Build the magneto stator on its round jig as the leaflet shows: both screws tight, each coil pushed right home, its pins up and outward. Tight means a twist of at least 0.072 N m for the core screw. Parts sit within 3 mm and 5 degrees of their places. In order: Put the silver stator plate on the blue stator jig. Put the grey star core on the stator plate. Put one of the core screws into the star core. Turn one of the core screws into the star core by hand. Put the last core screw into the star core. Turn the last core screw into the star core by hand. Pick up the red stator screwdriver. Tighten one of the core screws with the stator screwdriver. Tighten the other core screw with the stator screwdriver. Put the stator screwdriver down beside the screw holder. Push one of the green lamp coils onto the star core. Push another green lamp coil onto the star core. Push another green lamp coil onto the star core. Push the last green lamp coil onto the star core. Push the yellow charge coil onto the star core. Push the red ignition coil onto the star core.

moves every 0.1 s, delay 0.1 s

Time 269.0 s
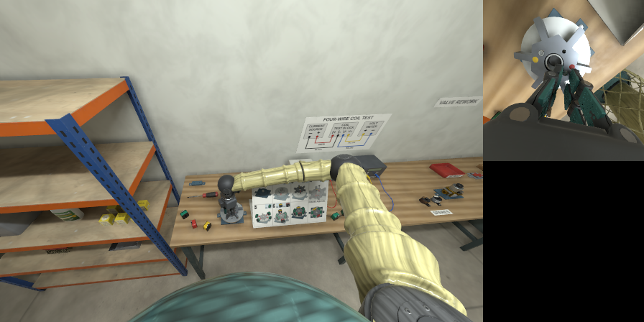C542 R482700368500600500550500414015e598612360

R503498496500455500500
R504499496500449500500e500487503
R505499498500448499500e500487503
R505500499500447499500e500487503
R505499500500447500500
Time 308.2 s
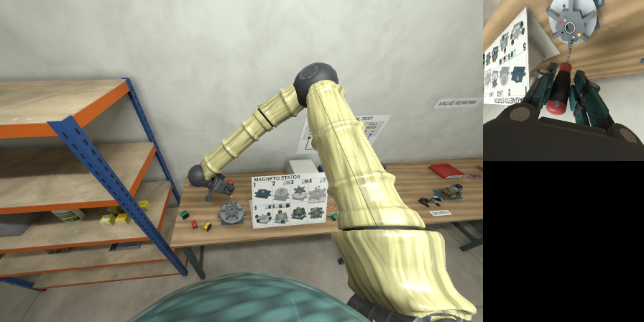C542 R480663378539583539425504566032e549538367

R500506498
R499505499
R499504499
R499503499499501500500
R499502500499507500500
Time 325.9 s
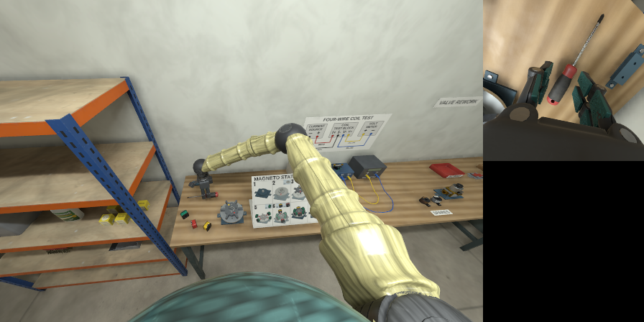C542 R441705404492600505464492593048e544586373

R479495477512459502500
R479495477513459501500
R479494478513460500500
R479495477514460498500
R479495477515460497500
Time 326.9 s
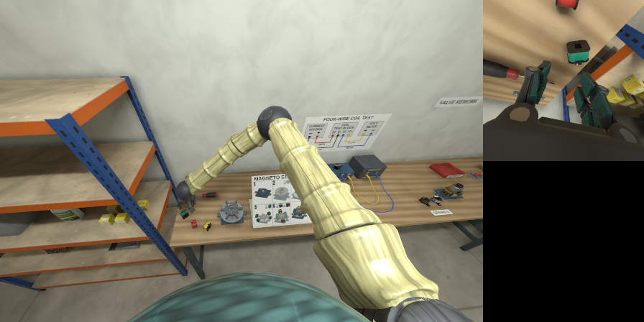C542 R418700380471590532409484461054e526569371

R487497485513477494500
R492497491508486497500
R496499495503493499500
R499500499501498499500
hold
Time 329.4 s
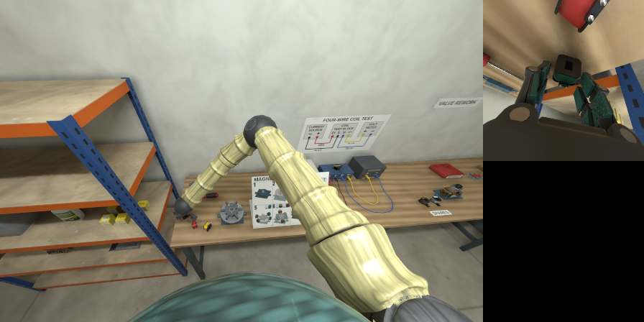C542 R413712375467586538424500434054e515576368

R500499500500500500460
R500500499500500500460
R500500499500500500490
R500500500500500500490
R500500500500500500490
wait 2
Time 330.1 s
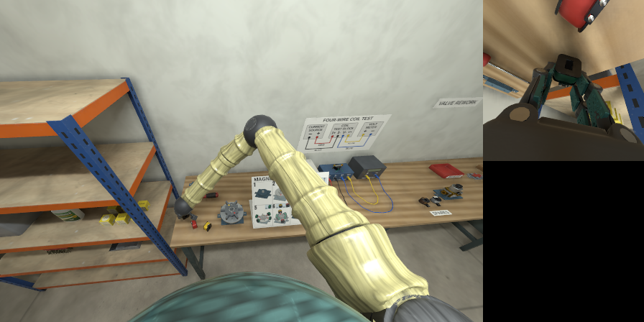C542 R413712375467586538424500434039e515576368

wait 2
R499494500
R500488500
R503479501499502499500
R508473503497505499500
R519474508493513500500e517477502
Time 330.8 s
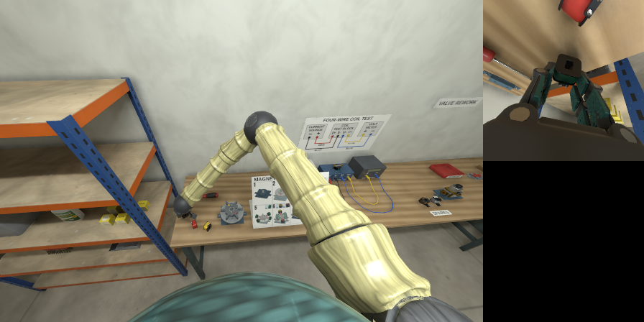C542 R414707375467587538424499435039e515571368

R532482512490522500500e528486505
R543489516487530499500e532492506
R549493519487536497500e533494506
R552495519488538496500
R552495519490539496500
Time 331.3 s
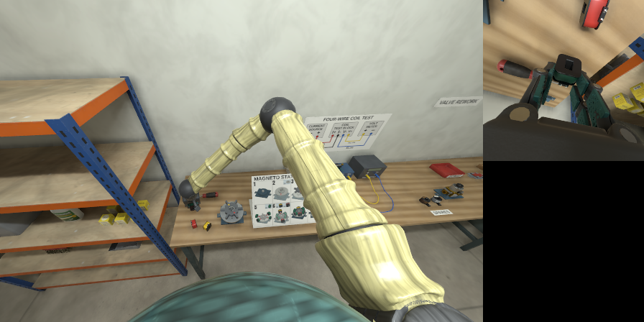C542 R431697382484593532403492475039e529562370

R551495519492539495500
R552495519494540494500
R551495519497539493500
R551494519499539492500
R551494519501539491500
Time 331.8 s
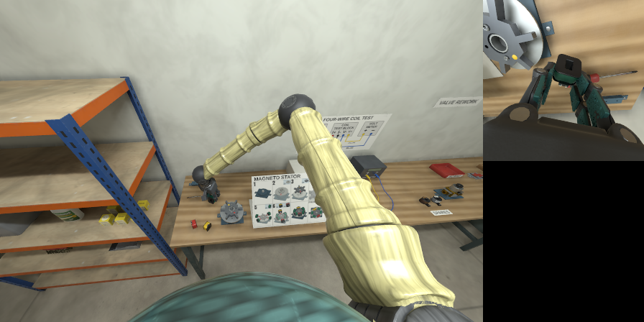C542 R459694392511597520411501546039e544560372

R552494519503539490500
R552494520506539489500
R552495518508538488500
R549497512508533489500e509500500
R544501502508527490500
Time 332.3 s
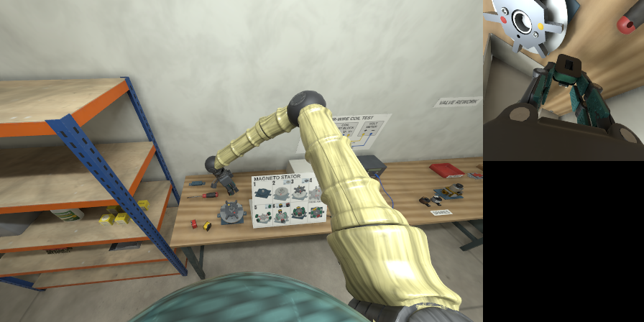C542 R487691402539592508465506594039e550557372

R537509486506517493500
R529515471503508496500
R520517464501503498500
R514517464
R507515469
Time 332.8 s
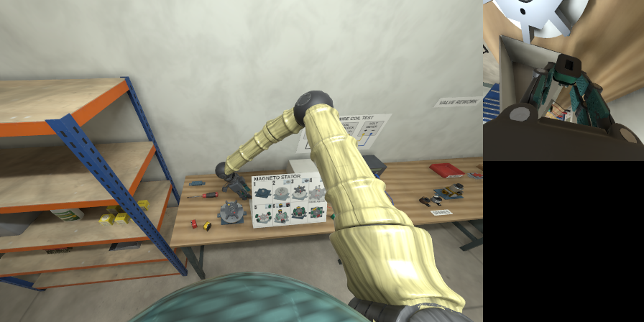C542 R505696393550587504493500600039e555557372

R501511474
R499507482
R499504489
R499501495
R499500498
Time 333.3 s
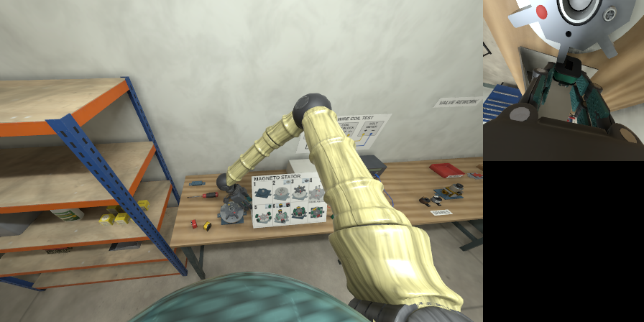C542 R507702381550586504493500600039e555560372

hold
hold
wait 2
R500500499
R499500497
R498499494500501500500
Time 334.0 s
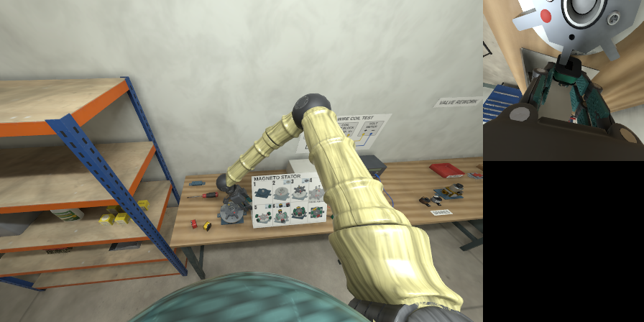C542 R507702380550587503493500600039e554560372

R498499492
R498499494
R499500496
R498500497
R496500498
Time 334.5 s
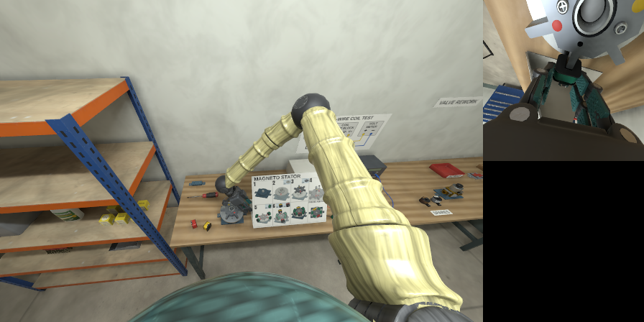C542 R506702377550587503494500600039e554559372

R495499499
R495500500
R496500499
R498500499
hold
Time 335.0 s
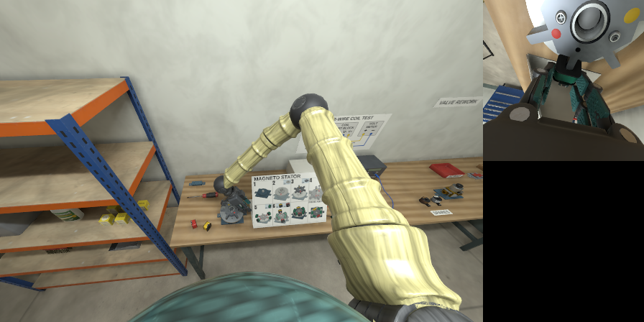C542 R504702377550586503494500600039e553560372

hold
R498500499
R495500500
R491500500
R489500500
R489500500
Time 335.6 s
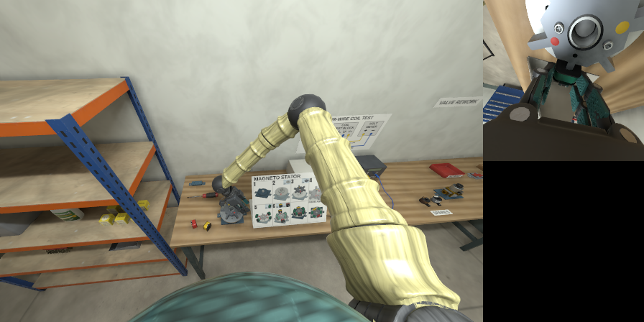C542 R501702377550587503494500600039e551560372

R490500500
R493500501
R496500501
hold
hold
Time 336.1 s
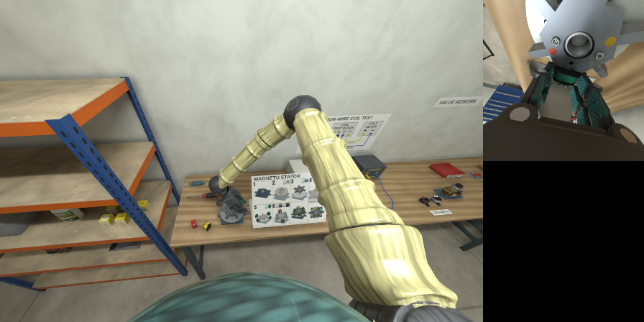C542 R498702377550586503493500600039e547561372

R498500500
R499500500500501501510
R500500500500501501507
hold
hold
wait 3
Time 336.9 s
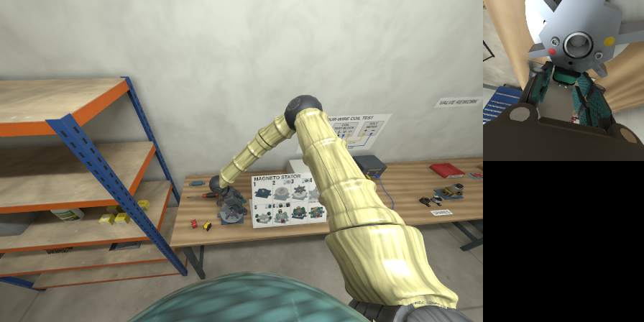C542 R498702377550587503494500600046e548561372

hold
R499500499
hold
R499500500
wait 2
R500493499
R501486499
R502476499500501501500
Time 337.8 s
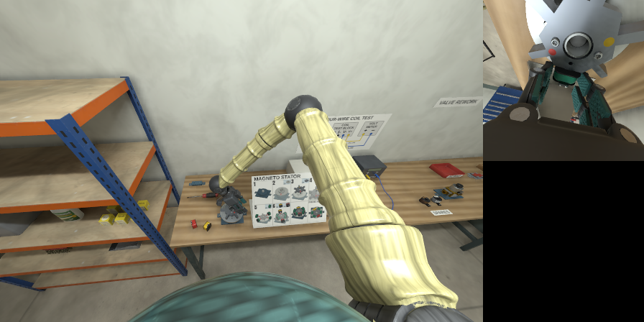C542 R498701377550587503494500600046e549560372

R502469496500504503500
R502468490499510508500
R502472484497516513500
R502476480496521517500
R502480476494524519500
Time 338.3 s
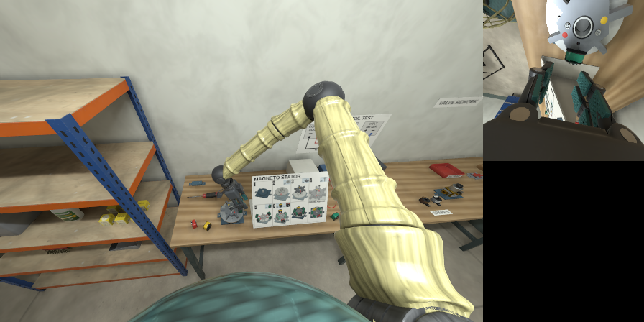C542 R499686373539592495508502600046e563550370

R501481475491526518500
R501480474489526517500
R501480474487526516500
R501480475485526515500
R502480476483525514500
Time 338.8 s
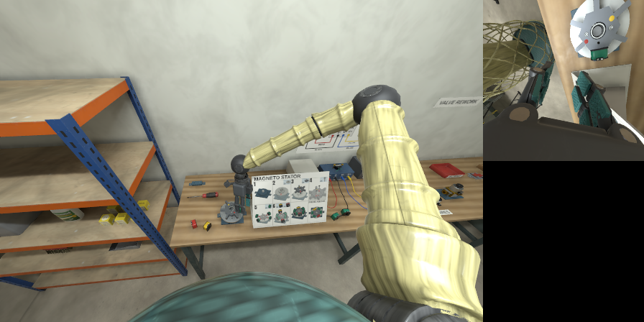C542 R500674360500596471548526584046e598552362

R505481477483524512503
R516486482487519507503
R528491487492514503500
R540496493498510499500e547505467
R550500497502507496500e545501464
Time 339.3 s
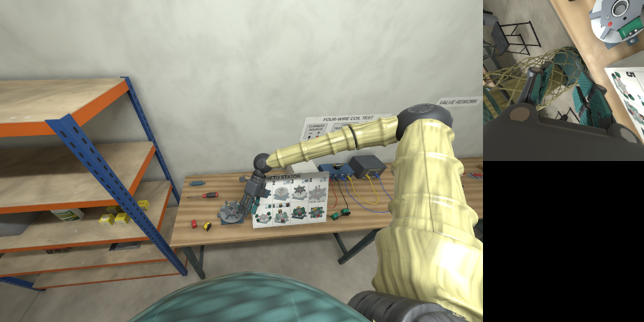C542 R507666349470584456568552552049e626559348

R554501499504506495500
R554501499504505494500
R554501499505505494500
R553501500505505494500
R554501499505505494500
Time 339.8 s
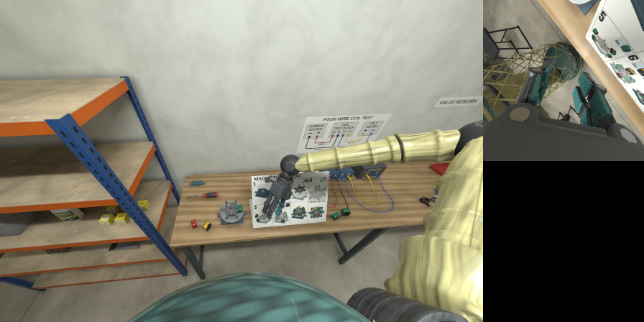C542 R535666348472589465578543546049e650560326

R554501500505506494500
R554501500505506495500
R554501500505505495500
R554501500506505494500
R554502500506506494500
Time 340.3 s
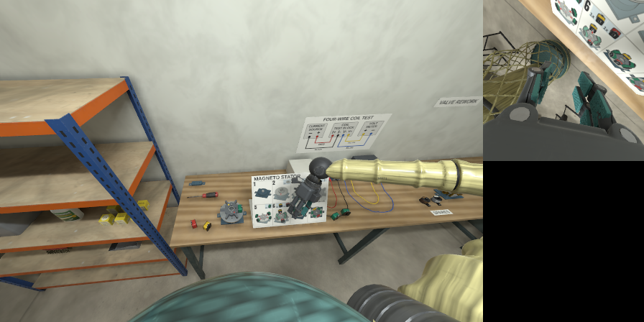C542 R565666348476594477585532541049e670571295

R554502500505506495500
R554501501505506495503e513543439
R555501501506506495500e507539442
R555501500506506495500
R554501500506506495500
